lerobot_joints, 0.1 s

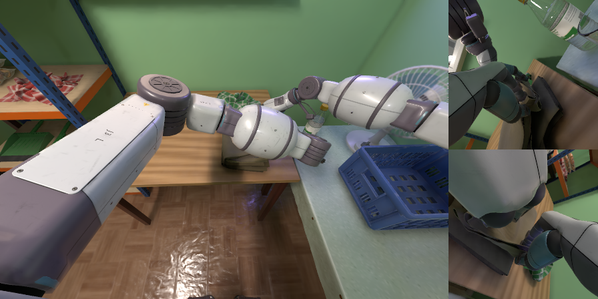R joints 102 51 -88 87 101 -39 -73, 845 -224 851, 47 -5 -88, 2 100 -4, 0, tips 25 44 155, 30 65 155, 11 61 155. L joints 107 -4 -110 90 20 -100 85, 717 -219 851, 42 42 -80, -91 21 -37, 0, tips 22 -44 154, 31 -64 155, 5 -59 153. Torso joints 437. Base. Head 0 52. Camera 211 0 1385, 62 0 -78, 0 -100 0
{"right_j1.pos": 101.6, "right_j2.pos": 50.8, "right_j3.pos": -88.2, "right_j4.pos": 86.9, "right_j5.pos": 100.7, "right_j6.pos": -39.2, "right_j7.pos": -72.9, "right_grip.pos": 0, "right_thumb_x.pos": 25.3, "right_thumb_y.pos": 43.9, "right_thumb_z.pos": 154.7, "right_index_x.pos": 29.7, "right_index_y.pos": 64.8, "right_index_z.pos": 155.4, "right_middle_x.pos": 10.7, "right_middle_y.pos": 61.4, "right_middle_z.pos": 155.1, "left_j1.pos": 107.4, "left_j2.pos": -3.6, "left_j3.pos": -109.7, "left_j4.pos": 90.5, "left_j5.pos": 19.9, "left_j6.pos": -99.9, "left_j7.pos": 84.6, "left_grip.pos": 0, "left_thumb_x.pos": 21.8, "left_thumb_y.pos": -43.7, "left_thumb_z.pos": 153.6, "left_index_x.pos": 30.9, "left_index_y.pos": -64.1, "left_index_z.pos": 155.4, "left_middle_x.pos": 5.0, "left_middle_y.pos": -59.0, "left_middle_z.pos": 153.4, "t1.pos": 436.9, "forward.pos": 0.0, "left.pos": 0.0, "turn_left.pos": 0.0, "pan.pos": 0.0, "tilt.pos": 51.7}

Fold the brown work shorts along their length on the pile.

{"right_j1.pos": 101.4, "right_j2.pos": 50.8, "right_j3.pos": -88.2, "right_j4.pos": 86.5, "right_j5.pos": 100.7, "right_j6.pos": -39.2, "right_j7.pos": -73.4, "right_grip.pos": 0, "right_thumb_x.pos": 25.8, "right_thumb_y.pos": 84.8, "right_thumb_z.pos": 136.5, "right_index_x.pos": 28.5, "right_index_y.pos": 38.6, "right_index_z.pos": 143.4, "right_middle_x.pos": 7.0, "right_middle_y.pos": 48.8, "right_middle_z.pos": 148.1, "left_j1.pos": 106.6, "left_j2.pos": -4.2, "left_j3.pos": -109.5, "left_j4.pos": 89.3, "left_j5.pos": 19.2, "left_j6.pos": -100.1, "left_j7.pos": 83.2, "left_grip.pos": 0, "left_thumb_x.pos": 25.8, "left_thumb_y.pos": -81.3, "left_thumb_z.pos": 136.4, "left_index_x.pos": 27.7, "left_index_y.pos": -36.7, "left_index_z.pos": 142.1, "left_middle_x.pos": 6.7, "left_middle_y.pos": -49.6, "left_middle_z.pos": 147.6, "t1.pos": 436.7, "forward.pos": 0.0, "left.pos": 0.1, "turn_left.pos": 0.0, "pan.pos": 0.0, "tilt.pos": 51.6}
